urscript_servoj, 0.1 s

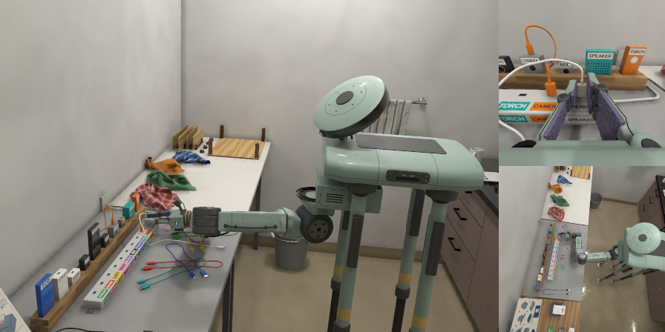R joints -21 95 112 108 -3 -84 67, 871 -231 880, 99 0 -13, 0 -100 1, 16. Torso joints 618. Base. Camera 281 1556 1734, 10 -94 -31, -99 -12 4
servoj([-0.3640, 1.6514, 1.9606, 1.8805, -0.0609, -1.4589, 1.1741])
rq_move(222)
set_torso([0.618])
set_base([0.000, 0.000, 0.0000])

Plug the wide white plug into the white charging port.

servoj([-0.3686, 1.6623, 1.9498, 1.8848, -0.1032, -1.4443, 1.1970])
rq_move(254)
set_torso([0.617])
set_base([0.000, 0.000, -0.0001])
